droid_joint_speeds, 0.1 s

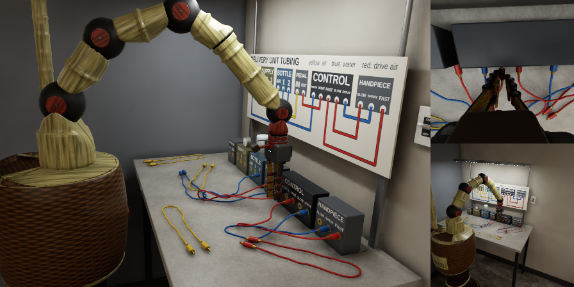R joints 13 35 25 78 0 41 -13, 674 -150 65, 2 0 -100, -1 -100 0, 13. Torso joints 258. Base. Camera 128 -1084 516, 32 91 -26, 94 -33 2

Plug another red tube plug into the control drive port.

[-0.01, 0.08, -0.05, -0.12, 0.00, 0.08, 0.02, 1.00, 0.000, 0.000, 0.000, 0.00]
